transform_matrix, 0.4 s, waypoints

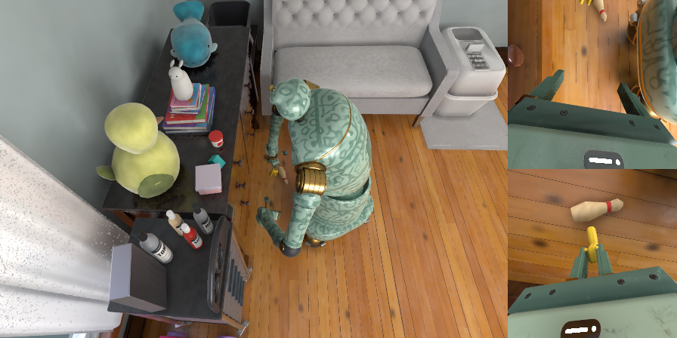R 359 -299 158, -7 -2 -100, -40 92 1, 17. L 368 102 286, -10 -55 -83, -98 21 -1, 100. Camera 318 780 1833, 9 -53 -84, -100 -7 -6
right matrix: -0.915 -0.397 -0.070 0.359 -0.396 0.918 -0.024 -0.299 0.074 0.006 -0.997 0.158; gripper: 0.017
left matrix: -0.178 -0.978 -0.105 0.368 -0.812 0.207 -0.546 0.102 0.555 -0.012 -0.831 0.286; gripper: 0.100

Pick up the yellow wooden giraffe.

right matrix: -0.915 -0.396 -0.071 0.359 -0.396 0.918 -0.023 -0.300 0.074 0.007 -0.997 0.206; gripper: 0.000
left matrix: -0.179 -0.978 -0.105 0.368 -0.812 0.207 -0.545 0.102 0.555 -0.012 -0.832 0.286
